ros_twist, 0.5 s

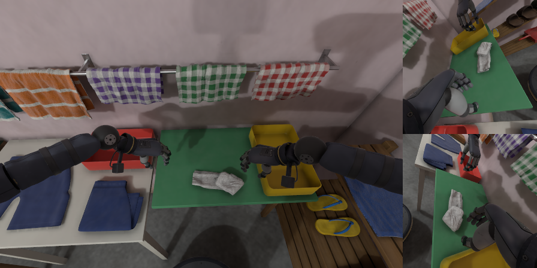R 439 -182 952, 0 0 -100, 54 84 0, 37, tips 15 21 124, 21 74 125, 4 73 125, -13 74 122, -28 76 109. L 486 165 926, 1 -5 -100, -33 94 -5, 39, tips 15 -20 124, 21 -74 125, 4 -75 125, -13 -74 121, -28 -77 109. Base. Head 0 50. Camera 127 0 1533, 64 0 -77, 0 -100 0

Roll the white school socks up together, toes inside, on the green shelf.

right_twist: {linear: {x: 0.000, y: 0.000, z: 0.000}, angular: {x: 0.00, y: 0.00, z: 0.00}}
right_gripper: {position: 0.037}
right_thumb: {thumb_x: 0.000, thumb_y: 0.000, thumb_z: 0.000}
right_index: {index_x: 0.000, index_y: 0.000, index_z: 0.000}
right_middle: {middle_x: 0.000, middle_y: 0.000, middle_z: 0.000}
right_ring: {ring_x: 0.000, ring_y: 0.000, ring_z: 0.000}
right_little: {little_x: 0.000, little_y: 0.000, little_z: 0.000}
left_twist: {linear: {x: -0.013, y: -0.112, z: -0.038}, angular: {x: -0.07, y: -0.02, z: -0.40}}
left_gripper: {position: 0.037}
left_thumb: {thumb_x: 0.000, thumb_y: 0.000, thumb_z: 0.000}
left_index: {index_x: 0.000, index_y: 0.003, index_z: 0.000}
left_middle: {middle_x: 0.000, middle_y: 0.004, middle_z: -0.002}
left_ring: {ring_x: 0.000, ring_y: 0.000, ring_z: 0.000}
left_little: {little_x: 0.000, little_y: 0.000, little_z: 0.000}
cmd_vel: {linear: {x: 0.000, y: 0.000}, angular: {z: 0.000}}
head: {pan: 0.00, tilt: 0.00}
